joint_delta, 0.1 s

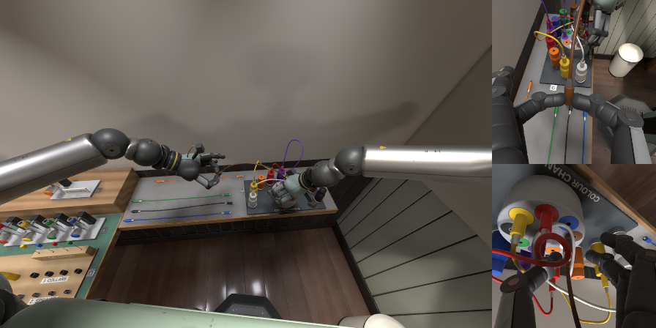R joints 100 45 -121 116 -34 -11 15, 541 -99 945, 32 41 -85, -76 65 3, 29, tips 0 -24 145, 23 41 147, 0 23 147, -23 41 147. L joints 72 70 -77 120 -42 14 154, 501 132 1057, 20 -76 -62, -97 -22 -6, 5, tips 0 6 129, 23 -79 145, 0 -17 130, -23 -89 140. Torso joints 786. Base. Camera 135 7 1513, 69 6 -72, 8 -100 0

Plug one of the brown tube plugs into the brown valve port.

R500500500500500500500501t500500500i500500500m500500500r500500500 L500500500500500500500495t500484487i500500500m500527482r500500500 B500500500
